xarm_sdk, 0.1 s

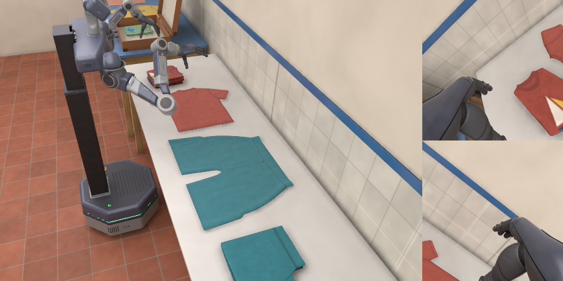R 521 -143 352, 49 7 -87, 86 7 50, 96, tips 15 -12 123, 21 106 124, 4 106 125, -13 107 122, -28 104 102. L 386 429 285, 0 0 -100, -100 0 0, 96, tips 15 12 123, 21 -106 124, 4 -106 125, -13 -107 122, -28 -104 102. Base. Camera -13 -1881 1226, 27 74 -62, 94 -33 1
right.set_servo_cartesian([520.5, -143.1, 352.2, 150.1, -1.4, 95.7])
right.set_gripper_position(850)
right.move_thumb(15.0, -12.0, 123.1)
right.move_index(21.1, 105.7, 124.2)
right.move_middle(4.0, 106.3, 125.3)
right.move_ring(-12.5, 106.7, 121.6)
right.move_little(-28.1, 104.4, 102.2)
left.set_servo_cartesian([386.2, 429.0, 284.9, 179.8, -0.2, -90.0])
left.set_gripper_position(850)
left.move_thumb(15.1, 12.0, 123.1)
left.move_index(21.1, -105.7, 124.2)
left.move_middle(4.0, -106.2, 125.3)
left.move_ring(-12.5, -106.9, 121.5)
left.move_little(-28.1, -104.4, 102.2)
base.move(0.0, 0.0, 0.0)

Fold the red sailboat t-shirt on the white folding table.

right.set_servo_cartesian([505.6, -174.1, 313.0, 156.0, 1.5, 95.2])
right.move_thumb(14.9, -12.0, 123.1)
left.set_servo_cartesian([386.1, 429.0, 284.9, 179.8, -0.2, -90.0])
